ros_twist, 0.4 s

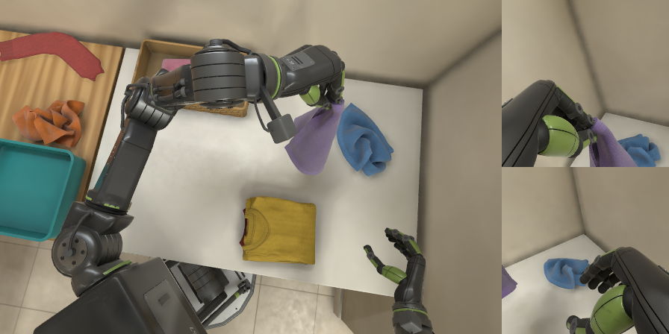R 553 -131 245, 4 74 -67, 100 1 6, 46, tips 15 16 124, 21 77 125, 4 77 125, -12 78 121, -27 80 109. L 569 166 452, 34 -35 -87, -94 -7 -34, 0, tips 16 -40 125, 22 -51 126, 4 -48 126, -13 -46 122, -27 -49 109. Base. Camera 340 79 897, 11 16 -98, 82 -57 0

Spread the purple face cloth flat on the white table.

right_twist: {linear: {x: 0.000, y: -0.001, z: 0.001}, angular: {x: 0.01, y: 0.00, z: 0.00}}
right_gripper: {position: 0.046}
right_thumb: {thumb_x: 0.000, thumb_y: 0.000, thumb_z: 0.000}
right_index: {index_x: 0.000, index_y: 0.000, index_z: 0.000}
right_middle: {middle_x: 0.000, middle_y: 0.000, middle_z: 0.000}
right_ring: {ring_x: 0.000, ring_y: 0.000, ring_z: 0.000}
right_little: {little_x: 0.000, little_y: 0.000, little_z: 0.000}
left_twist: {linear: {x: 0.000, y: 0.000, z: 0.000}, angular: {x: 0.00, y: 0.00, z: 0.00}}
left_gripper: {position: 0.000}
left_thumb: {thumb_x: 0.000, thumb_y: 0.000, thumb_z: 0.000}
left_index: {index_x: 0.000, index_y: 0.000, index_z: 0.000}
left_middle: {middle_x: 0.000, middle_y: 0.000, middle_z: 0.000}
left_ring: {ring_x: 0.000, ring_y: 0.000, ring_z: 0.000}
left_little: {little_x: 0.000, little_y: 0.000, little_z: 0.000}
cmd_vel: {linear: {x: 0.000, y: 0.000}, angular: {z: 0.000}}
